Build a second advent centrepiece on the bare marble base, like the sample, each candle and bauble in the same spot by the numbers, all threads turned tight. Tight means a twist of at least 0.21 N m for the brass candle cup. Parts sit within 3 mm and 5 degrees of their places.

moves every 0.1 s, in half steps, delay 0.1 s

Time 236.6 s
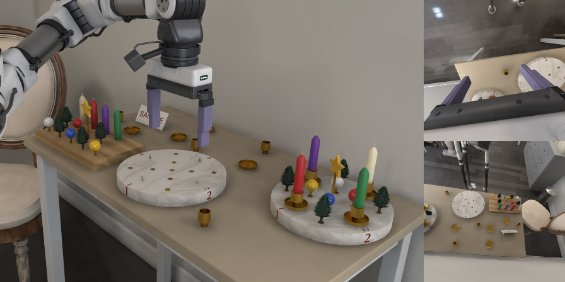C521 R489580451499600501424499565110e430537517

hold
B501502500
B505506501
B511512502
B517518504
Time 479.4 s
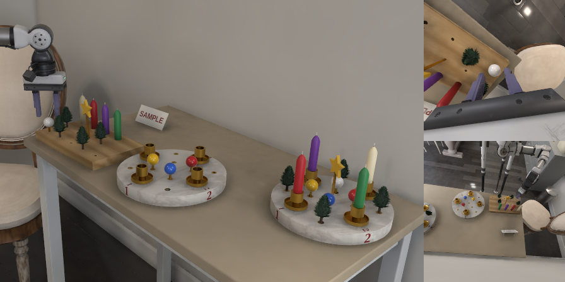C521 R382626594500600500400500492042e297565563

R500524500
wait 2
R500500500500500500460
R500500500500500500460
R500500500500500500460
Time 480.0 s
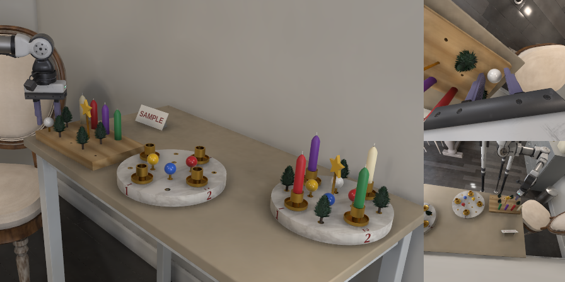C521 R382631594500600500400500492042e297568564

hold
R500500500500500500469
hold
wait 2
R500482500
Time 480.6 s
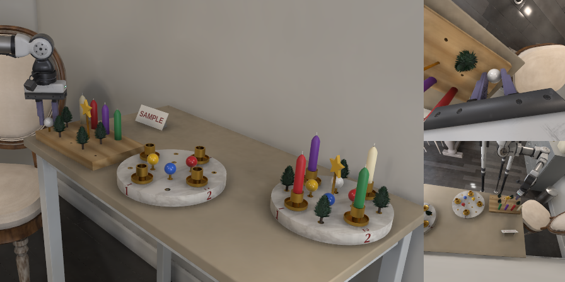C521 R382631594500600500400500492028e297568564

R500460500
R498440499500502500500
R500428500500504500500
R500410500
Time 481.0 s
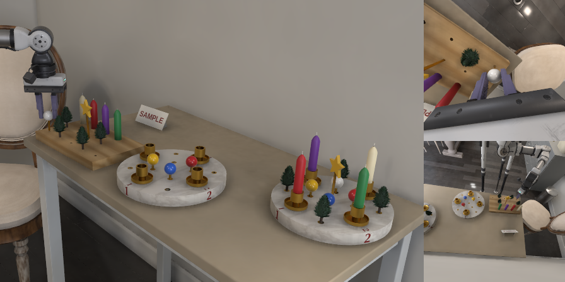C521 R382624594501600500400501493028e297564563

R502396501500504500500
R505392497499504502500
R518396491499506502500
R543414479500506500500
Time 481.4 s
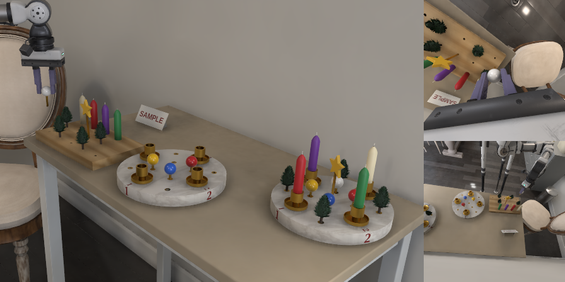C521 R382604594500600500400500496028e298554563

R569440466500506500500
R590476457500506500500
R597504455500506500500
R599520452498506499500
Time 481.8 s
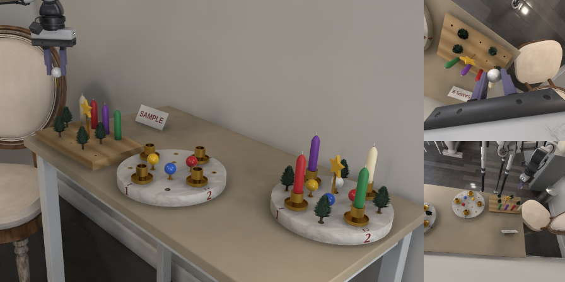C521 R395591588500600501400500500028e308546568

R599522452498506499500
R599522452498506499500
R598524454500506500500
R598524454500508500500
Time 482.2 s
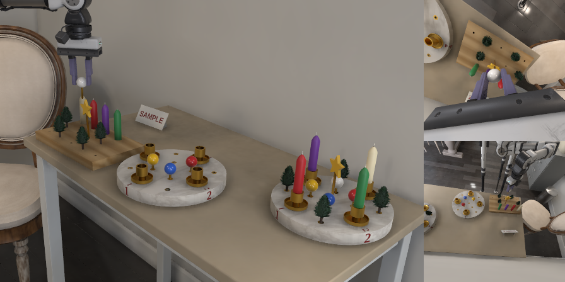C521 R413595580500600500400500504028e325543578

R598522454501508498500
R599522452500506497500
R599522452500506497500
R599522452500506500500
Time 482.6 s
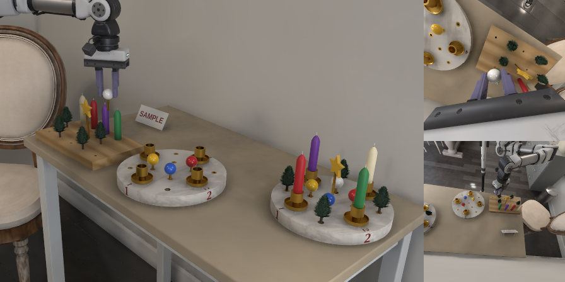C521 R435600569500600500400500509028e346543585

R598524454500506500500
R598522454500506500500
R598522454500506497500
R599522452500506497500
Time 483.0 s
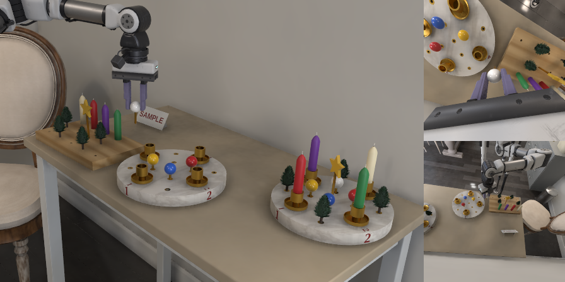C521 R456605559499600500401499513028e370544586

R597526455
R587538460501504498500
R572552466500504500500
R543558479500504500500
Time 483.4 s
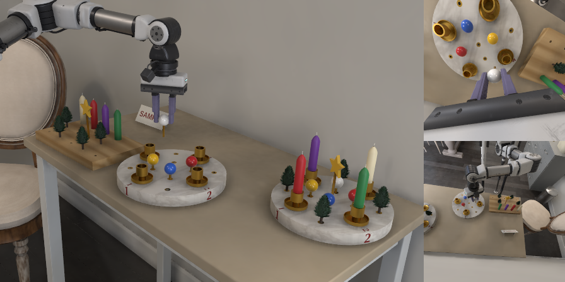C521 R475611550500600500401500516028e391547582

R518552491
R502530501500502497500
hold
R499500502
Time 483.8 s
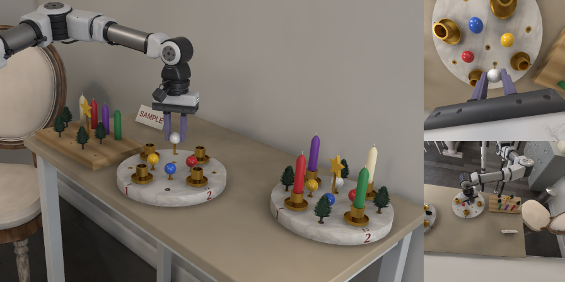C521 R481621547500600500402500519028e397553581

R500500500
R500502500
R500512500
R500524500
R500526500
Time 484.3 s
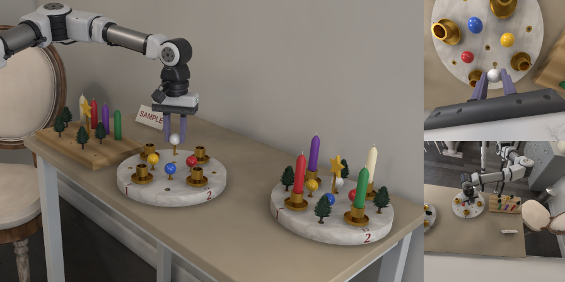C521 R481622547500600500402500519028e397553581

R500522500
R500518500
R500514500
R500508500
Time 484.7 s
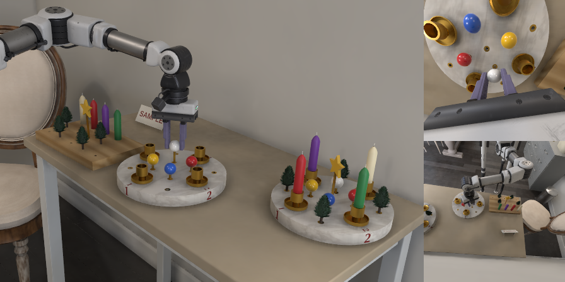C521 R481626547500600500402500519028e398556581

hold
hold
hold
R500508500
R500514500
